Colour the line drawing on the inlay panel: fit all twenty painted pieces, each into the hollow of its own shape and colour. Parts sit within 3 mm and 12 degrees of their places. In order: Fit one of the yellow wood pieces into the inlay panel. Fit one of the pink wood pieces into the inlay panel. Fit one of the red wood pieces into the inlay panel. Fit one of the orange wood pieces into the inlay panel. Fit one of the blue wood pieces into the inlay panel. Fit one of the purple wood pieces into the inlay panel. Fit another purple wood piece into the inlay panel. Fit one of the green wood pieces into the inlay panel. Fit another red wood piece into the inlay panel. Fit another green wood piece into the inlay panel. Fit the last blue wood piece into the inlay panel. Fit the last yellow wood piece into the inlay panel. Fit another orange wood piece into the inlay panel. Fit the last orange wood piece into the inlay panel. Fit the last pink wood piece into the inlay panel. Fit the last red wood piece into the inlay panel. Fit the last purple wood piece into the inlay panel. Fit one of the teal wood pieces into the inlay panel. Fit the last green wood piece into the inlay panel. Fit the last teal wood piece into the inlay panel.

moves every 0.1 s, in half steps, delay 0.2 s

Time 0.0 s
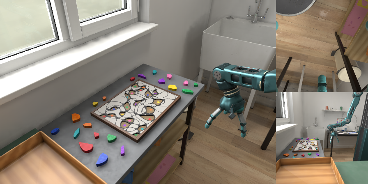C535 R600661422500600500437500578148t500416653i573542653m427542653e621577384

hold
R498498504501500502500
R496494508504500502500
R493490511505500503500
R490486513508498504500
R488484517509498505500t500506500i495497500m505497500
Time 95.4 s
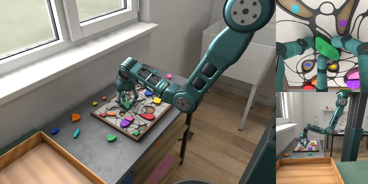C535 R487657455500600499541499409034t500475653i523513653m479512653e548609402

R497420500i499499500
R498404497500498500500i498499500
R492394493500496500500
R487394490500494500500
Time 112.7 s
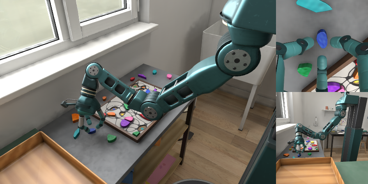C535 R453656413500600499547501588033t500475652i521512653m478513653e518622407

R500516500t500503499i496497498m504498498
R500508500t500502500i498499500m502499500
R500504500t500502500i497498499m503498499
Rt500502499i497498499m503498499
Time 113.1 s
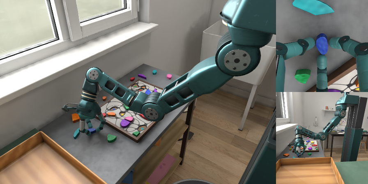C535 R453660413500600499547501588028t500478652i519511652m480511652e519623406

Rt500503500i497498500m503498500
Rt500504501i500500501
Rt500501499i498499499m501499499
Rt500501499i497498498m502499499
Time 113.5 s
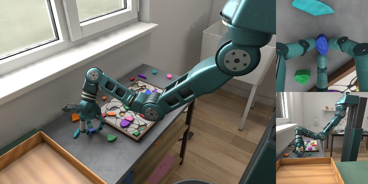C535 R452661413500600499547501589024t500479652i517510652m482510652e519623406

Rt500503498i493496497m504498498
Ri494497498m504498499
hold
hold
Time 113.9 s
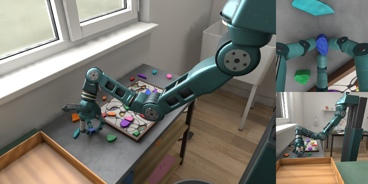C535 R452661413500600499547501589023t500480652i517510652m483510651e519623406

R500472500
R495448504501494502500
R473438514501474514500
R449444525504452528500
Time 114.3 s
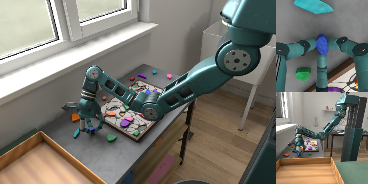C535 R452657413499600500546501589023t500480652i517510652m484510652e519623406

R427452537511442537500
R417460543519438541500
R419472549531436539500
R430482553543436538500
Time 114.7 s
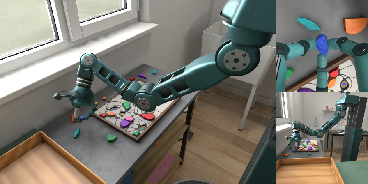C535 R440646419479598502513501599023t500480652i517510652m484510652e512615411

R444488552552438533500
R456486550558438528500
R469486548560438521500
R479488545562438514500
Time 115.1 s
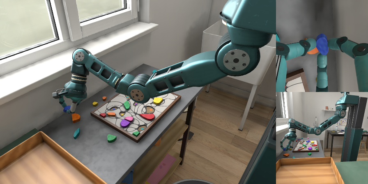C535 R425642431451586515471468590023t500480652i517510652m484510652e506607414

R491490543565440505500
R502492544564440498500
R514496543563440486500
R524502543560440476500
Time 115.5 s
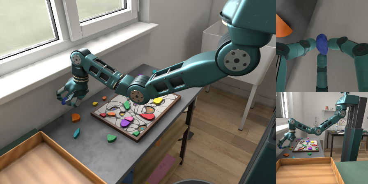C535 R421639441435572525443433547023t500480652i517510652m484509652e506608412

R534506540555440467500
R544508536552442459500
R555512531546442451500
R563514524538442445500
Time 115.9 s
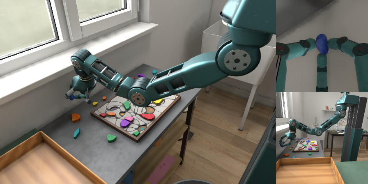C535 R427640450437573525423438488023t500480652i517510652m484509652e507609411

R570512518528444439500
R576508512522442437500
R583512498510440439500
R588520486500440442500
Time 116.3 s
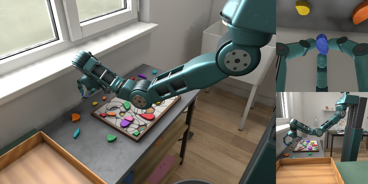C535 R441642455459588523421479442023t500480652i517510652m484509652e508611410

R593528475492440451500t500503500m503499499
R590532469485440458500
R574534472481446469500
R555532479484456480500
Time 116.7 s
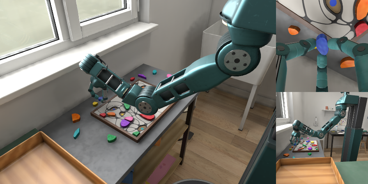C535 R461647451488599511451504413023t500480652i517510652m484510652e513617408

R529530492491468489500
R513526500496478495500i495496498m503500499
R502516503m503500499
R500506500500496500500m503500499
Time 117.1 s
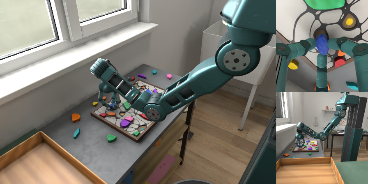C535 R471654448500600500479500402023t500480653i517510652m483510652e521625407

Ri495496498m503500500
R500500500i495496498m503500500
Rm504500499
Rm504499499
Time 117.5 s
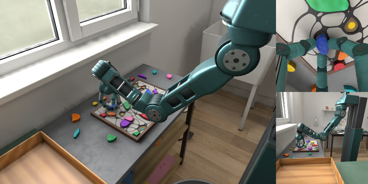C535 R471655448500600500482500402023t500480653i517510652m483510652e522626407

R498502501m504500499
R498504501m503500499
R500506500m503500499
R501506502m503500499
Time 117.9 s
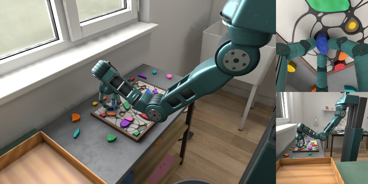C535 R471655448500600500482500402023t500480653i517510652m483510653e522626407

R501506502m504500499
R500504500i495496498m504500499
Ri495496498m504500499
Ri495496498m504500499
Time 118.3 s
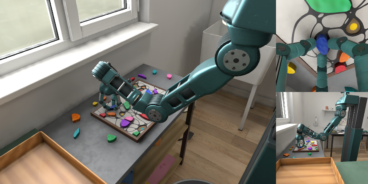C535 R471657448500600500482500402023t500480653i517510652m483510653e523626407

Rm504500498
Rt500502499i496497498m503500499
Rt500501500i499499500m501500500
Rt500499500i501500500m499500500
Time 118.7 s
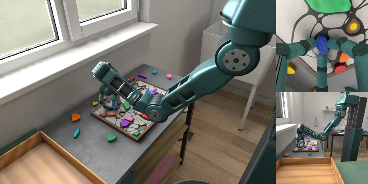C535 R471657448500600500482500402023t500480653i517510653m484510652e523626407

Rt500498500i501501500m499501500
Rt500498500i502501500m498501500
Rt500497500i502501500m497501500
Rt500496500i503502500m497502500
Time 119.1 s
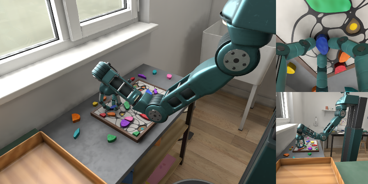C535 R471657448500600500482500402025t500479653i518510653m482510653e523626407

Rt500496500i503502500
Ri502501500
Rt500499500
Rt500501500
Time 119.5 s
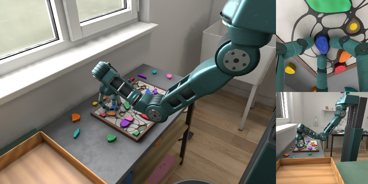C535 R471657448500600500482500402032t500475653i521512653m480512653e523626407

Rt500501500
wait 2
R497474502500496500500
R486452508498490501500
R451458526498468501500
R420482540500444500500
R413502541501432502500
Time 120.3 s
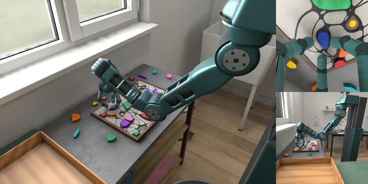C535 R470652449500600500485500401032t500475653i521512653m479512653e521624408

R422516536501436502500
R440524530501454502500
R454526526500474503500
R474518515
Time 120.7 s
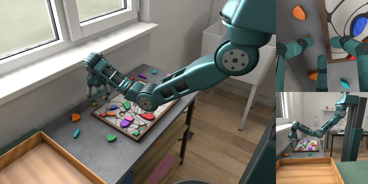C535 R453651457501600499528499404032t500475653i521512653m479512653e514616413

hold
R499502498501500502500
hold
R499502498501498502500
